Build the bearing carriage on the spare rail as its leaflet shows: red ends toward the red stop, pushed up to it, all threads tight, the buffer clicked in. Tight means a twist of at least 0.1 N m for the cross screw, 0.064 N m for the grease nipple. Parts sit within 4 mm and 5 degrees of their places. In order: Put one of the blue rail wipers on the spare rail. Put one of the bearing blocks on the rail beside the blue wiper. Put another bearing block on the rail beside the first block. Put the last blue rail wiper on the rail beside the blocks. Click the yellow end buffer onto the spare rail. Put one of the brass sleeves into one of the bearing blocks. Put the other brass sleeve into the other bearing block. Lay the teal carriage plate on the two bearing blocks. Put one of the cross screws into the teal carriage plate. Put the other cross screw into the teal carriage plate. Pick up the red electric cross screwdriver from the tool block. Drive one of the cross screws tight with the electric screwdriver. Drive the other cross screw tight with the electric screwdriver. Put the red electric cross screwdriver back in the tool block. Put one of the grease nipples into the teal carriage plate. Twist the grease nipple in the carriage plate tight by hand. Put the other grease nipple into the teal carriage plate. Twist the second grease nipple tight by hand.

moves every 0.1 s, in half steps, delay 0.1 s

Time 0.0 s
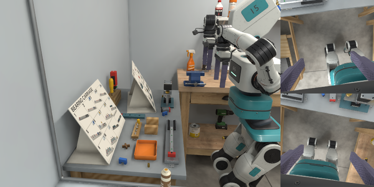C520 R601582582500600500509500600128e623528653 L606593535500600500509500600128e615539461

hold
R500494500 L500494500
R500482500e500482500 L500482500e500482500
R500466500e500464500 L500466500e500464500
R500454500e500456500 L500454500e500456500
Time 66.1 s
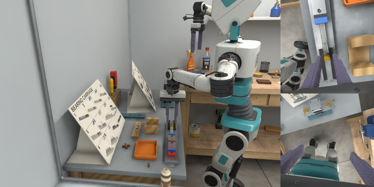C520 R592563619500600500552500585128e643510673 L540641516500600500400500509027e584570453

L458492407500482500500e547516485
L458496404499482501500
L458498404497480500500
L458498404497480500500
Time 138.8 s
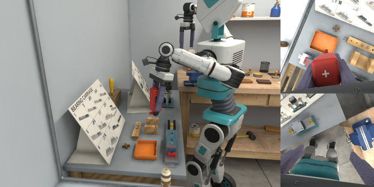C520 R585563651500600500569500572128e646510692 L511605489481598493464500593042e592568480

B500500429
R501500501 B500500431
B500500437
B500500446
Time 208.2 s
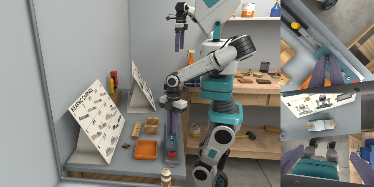C520 R566563628500600500537500593128e607510690 L539641490500600500555500417012e601536469

L500500500499612499500
L500500500499612499500
L500500500500612500500
L500500500500612500500e504512496
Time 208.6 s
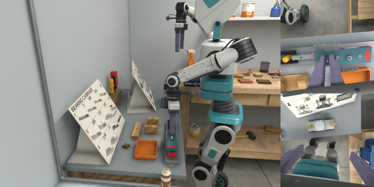C520 R566563628500600500537500593128e607510690 L539641490500600500473500404012e602538468

L500500500499612499500
L500500500499612499500
L500500500500614500500e503510497
L500500500500614500500
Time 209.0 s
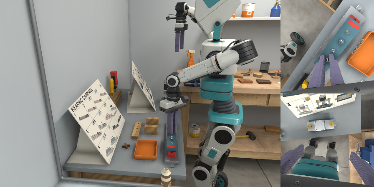C520 R566563628500600500537500593128e607510690 L539641490500600500409499458012e603541467

L500500500499612499500
L500500500499612499500e500512497
L500500500499612499500
L500500500500612500500
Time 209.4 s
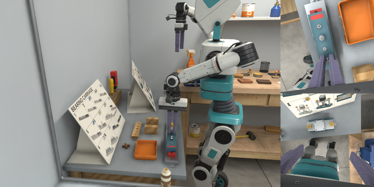C520 R566563628500600500537500593128e607510690 L538641490500600500409500542012e603543467

L500502500499612499500
L500502500499612499500e499510496
L500502500499606499500
L500500500500566500500
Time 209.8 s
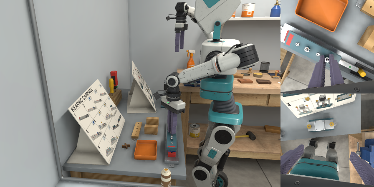C520 R566563628500600500537500593128e607510690 L538641490499600500470500595012e603544466

L500500500500524500500
hold
hold
L500500494
L499500490
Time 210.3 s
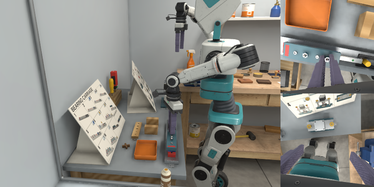C520 R566563628500600500537500593128e607510690 L538641490499600500479500598012e604544466

hold
hold
hold
L500500494499502499510
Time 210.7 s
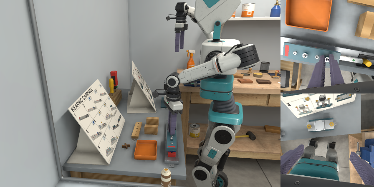C520 R566563628500600500537500593128e607510690 L538641489500600500479500598012e604544466

hold
hold
hold
hold
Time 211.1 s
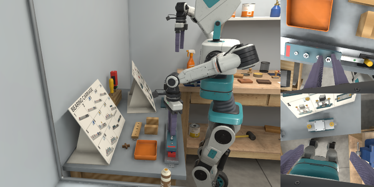C520 R566563628500600500537500593128e607510690 L538641488500600500480500598022e603544466

hold
L500480500
L501454499500500500538
L507430499
L514412500
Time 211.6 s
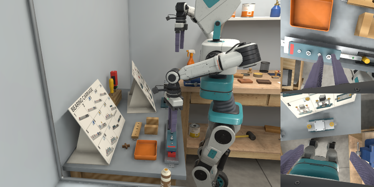C520 R566563628500600500537500593128e607510690 L539632488500600499480501598022e608542467

L524404499e552490511
L530406496
L526424498
L518448499e523504503
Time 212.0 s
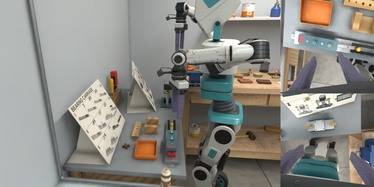C520 R567563628500600500537500593128e607510690 L545612487500600499480501598060e618539470

L508474500e509512497
hold
L500500500
hold
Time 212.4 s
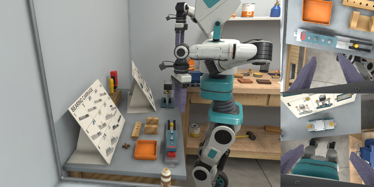C520 R566563628500600500537500593128e607510690 L546609487500600500480500598060e619541470

hold
hold
hold
hold
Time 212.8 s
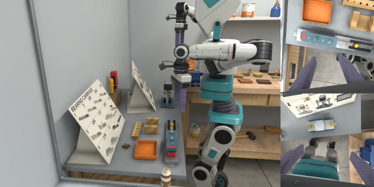C520 R566563628500600500537500593128e607510690 L546609487500600499480501598060e619541469

hold
hold
hold
hold
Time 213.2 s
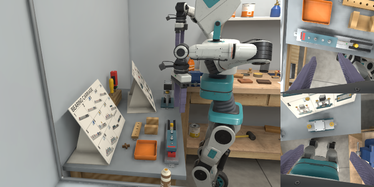C520 R566563628500600500537500593128e607510690 L546609487500600499480501598060e619541469

done
